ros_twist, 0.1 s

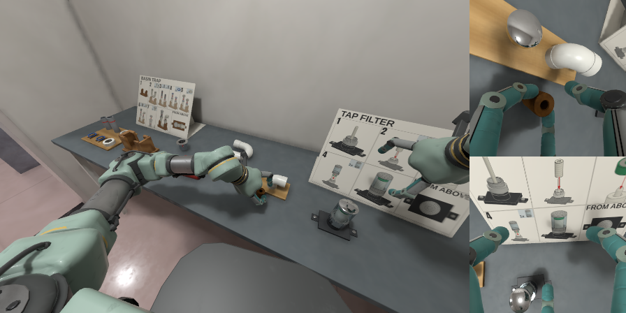R 488 -320 221, 60 -15 -79, -65 -66 -37, 109, tips 0 -63 146, 54 31 147, -54 31 146. L 467 17 52, 40 -46 -79, 52 -59 61, 37, tips 0 34 147, 20 -11 147, -20 -11 146. Base. Head 15 40. Camera 107 21 502, 74 20 -64, 26 -97 0

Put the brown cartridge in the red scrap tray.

right_twist: {linear: {x: 0.000, y: 0.000, z: 0.000}, angular: {x: 0.00, y: 0.00, z: 0.00}}
right_gripper: {position: 0.110}
right_thumb: {thumb_x: 0.000, thumb_y: 0.000, thumb_z: 0.000}
right_index: {index_x: 0.000, index_y: 0.000, index_z: 0.000}
right_middle: {middle_x: 0.000, middle_y: 0.000, middle_z: 0.000}
left_twist: {linear: {x: 0.016, y: 0.061, z: 0.173}, angular: {x: 0.06, y: 0.12, z: 0.44}}
left_gripper: {position: 0.022}
left_thumb: {thumb_x: 0.000, thumb_y: 0.000, thumb_z: 0.000}
left_index: {index_x: 0.000, index_y: 0.000, index_z: 0.000}
left_middle: {middle_x: 0.000, middle_y: 0.000, middle_z: 0.000}
cmd_vel: {linear: {x: 0.000, y: 0.000}, angular: {z: 0.00}}
head: {pan: 0.00, tilt: 0.00}
